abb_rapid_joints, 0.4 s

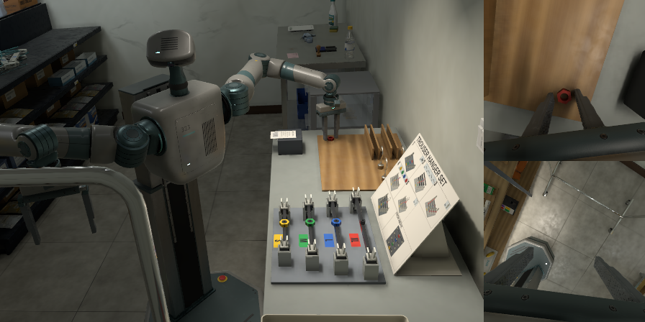R joints 61 124 -43 128 -64 97 -135, 219 -565 284, 0 0 -100, -54 -84 0, 128. L joints 88 123 -101 104 88 -77 -49, 169 751 26, 0 0 -100, -52 -86 0, 44. Torso joints 693. Base. Camera 1255 -946 974, -62 63 -47, 74 67 -8
T_ROB_R: MoveAbsJ [61.1,123.9,-42.6,128.0,-63.8,97.4,-135.1], vmax, fine, tool0;
T_ROB_R: g_MoveTo 128.0;
T_ROB_L: MoveAbsJ [88.0,122.6,-101.0,104.4,87.9,-77.4,-49.1], vmax, fine, tool0;
T_ROB_L: g_MoveTo 43.7;
Set_torso [692.7];
Set_base [0.0,0.0,0.0];

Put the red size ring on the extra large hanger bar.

T_ROB_R: MoveAbsJ [61.0,123.8,-42.5,127.9,-63.7,97.4,-135.1], vmax, fine, tool0;
T_ROB_L: MoveAbsJ [88.9,122.6,-101.8,104.3,87.3,-77.4,-49.1], vmax, fine, tool0;
Set_base [0.0,-0.2,0.0];
